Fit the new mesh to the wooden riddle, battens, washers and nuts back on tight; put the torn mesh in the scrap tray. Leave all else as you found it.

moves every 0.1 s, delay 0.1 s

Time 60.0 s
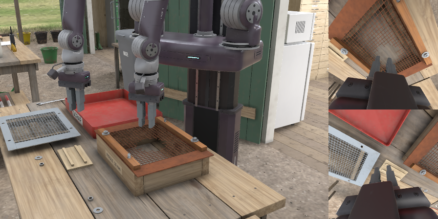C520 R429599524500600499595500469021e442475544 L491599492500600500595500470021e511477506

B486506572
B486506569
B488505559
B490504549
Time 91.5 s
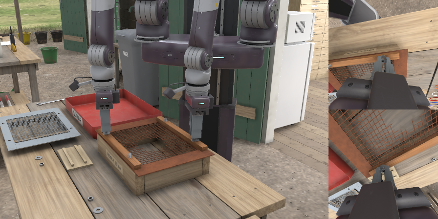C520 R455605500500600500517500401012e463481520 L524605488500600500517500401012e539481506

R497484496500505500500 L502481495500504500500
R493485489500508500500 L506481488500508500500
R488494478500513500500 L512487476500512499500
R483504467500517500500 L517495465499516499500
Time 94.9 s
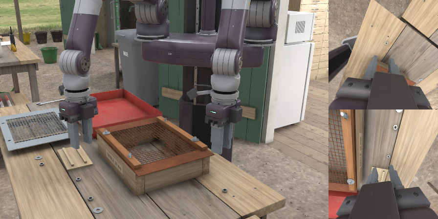C520 R444604474500600499435499424034e459488512 L537601461500600499433499425034e552483494

R524490546501518499500 L475498549500517500500
R521494541500516500500 L478499543501515500500
R517498534500513500500 L482500535501513500500
R511501523501509499500 L487500524500509500500
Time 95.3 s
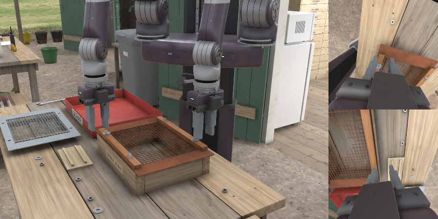C520 R453600492500600499418499443034e463477518 L528600479500600499418499443034e545479504

R506503513501505499500 L493500514500505500500
R502502506 L496500506
R500501503500501500500
hold
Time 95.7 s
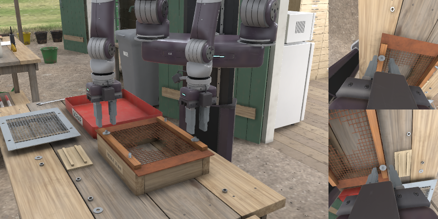C520 R456600498500600500413500451034e464476519 L525600486500600499413499451034e542478507

hold
hold
hold
R500500501
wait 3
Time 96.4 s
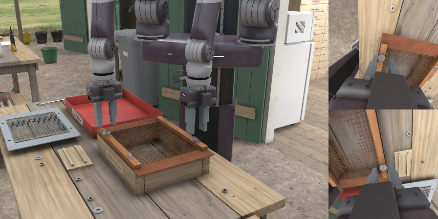C520 R456600498500600500413500451034e464476519 L525600486500600500413499451034e542478507

R498502504 L499500504
R498504506 L498503507
R498510507 L498509508
R498516506500499500500 L498516507
R498518504 L499518504
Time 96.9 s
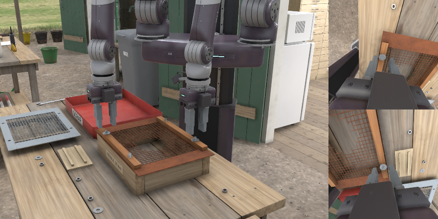C520 R456603500500600500413500451034e462479517 L524603488500600499413499451034e540481507

R498516502 L499516502
R499510502 L499510502500500500500
R500505502 L499505502
hold
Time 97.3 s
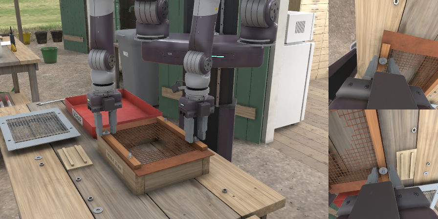C520 R455609500500600500413500450034e461483516 L524609488500600500413500451034e538485506

hold
R499500501
R499500501500500500466 L500499501500500500466
hold
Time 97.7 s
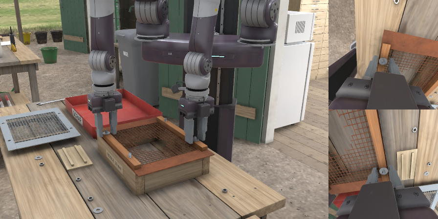C520 R455610501500600500413500450034e461483515 L524609488500600500413500451034e538485505

hold
hold
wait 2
R499494501 L499494501500501500500
R499487501 L499487501500503500500
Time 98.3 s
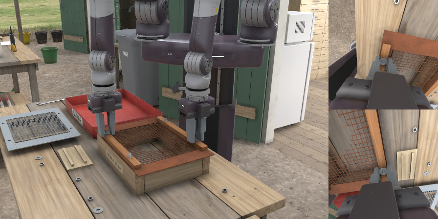C520 R455609501500600500413500450023e461483515 L524609488500600500413500451023e538485505

R499478498 L500478499500508500500
R499473494 L501473494500513499500
R498475484 L502475484500522499500
R496483472 L503483473500530499500
